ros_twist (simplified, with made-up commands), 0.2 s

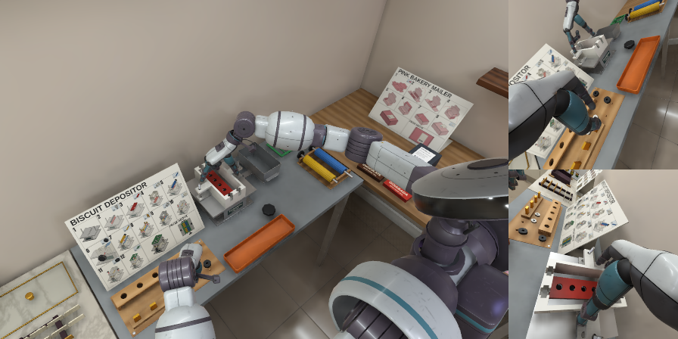R 810 18 1006, -1 -1 -100, 39 92 -1, 85, tips 22 -14 152, 22 129 152, 8 54 93. L 524 331 993, 1 0 -100, -79 61 -1, 11, tips 21 -36 153, 23 -80 155, 9 -54 93. Base. Camera 27 564 2052, 50 -47 -73, -66 -75 4

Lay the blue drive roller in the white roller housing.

right_twist: {linear: {x: -0.016, y: -0.055, z: 0.185}, angular: {x: 0.00, y: 0.00, z: 0.00}}
right_gripper: {position: 0.086}
right_thumb: {thumb_x: 0.000, thumb_y: 0.000, thumb_z: 0.000}
right_index: {index_x: 0.000, index_y: 0.000, index_z: 0.000}
right_middle: {middle_x: 0.000, middle_y: 0.000, middle_z: 0.000}
left_twist: {linear: {x: 0.000, y: 0.000, z: 0.000}, angular: {x: 0.00, y: 0.00, z: 0.00}}
left_gripper: {position: 0.011}
left_thumb: {thumb_x: 0.000, thumb_y: 0.000, thumb_z: 0.000}
left_index: {index_x: 0.000, index_y: 0.000, index_z: 0.000}
left_middle: {middle_x: 0.000, middle_y: 0.000, middle_z: 0.000}
cmd_vel: {linear: {x: 0.000, y: 0.000}, angular: {z: 0.00}}
